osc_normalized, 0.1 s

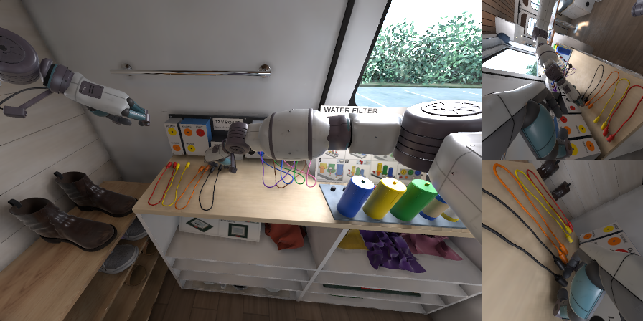R 850 87 4, 47 -15 -87, 30 95 -1, 13, tips 24 34 133, 26 82 135, 8 55 93. L 756 335 252, 64 -5 -77, 9 100 0, 14, tips 25 -34 134, 26 -82 135, 9 -55 93. Base. Head 0 35. Camera 263 0 455, 81 0 -58, 0 -100 0

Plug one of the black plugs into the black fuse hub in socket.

[-0.047, 0.013, 0.000, 0.000, 0.000, 0.000, 0.77, 0.000, 0.000, 0.000, 0.000, 0.000, 0.000, 0.000, 0.000, 0.000, 0.000, 0.000, 0.000, 0.000, 0.000, 0.000, 0.77, 0.000, 0.000, 0.000, 0.000, 0.000, 0.000, 0.000, 0.000, 0.000, 0.000, 0.000, 0.000, 0.000, 0.000]
